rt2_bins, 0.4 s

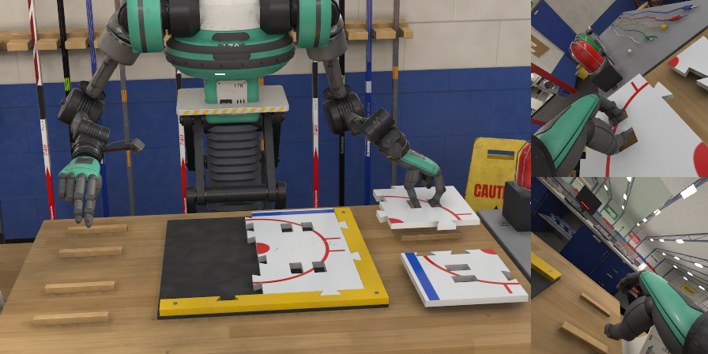R 522 -312 152, 51 -8 -86, 86 4 50, 67, tips 15 6 124, 24 88 125, 6 88 125, -10 40 66, -21 39 59. L 328 430 66, 0 5 -100, 0 -100 -5, 16, tips 15 -32 123, 23 -63 125, 6 -64 124, -10 -42 56, -22 -41 51. Base. Camera 1963 -50 785, -93 6 -36, 7 100 -2

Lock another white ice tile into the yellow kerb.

0 128 128 128 128 128 128 75 128 128 128 128 128 128 128 128 128 128 128 128 128 128 128 167 84 133 128 128 84 250 128 128 128 128 128 128 128 128 128 128 128 128 128 128 128 128 128 128
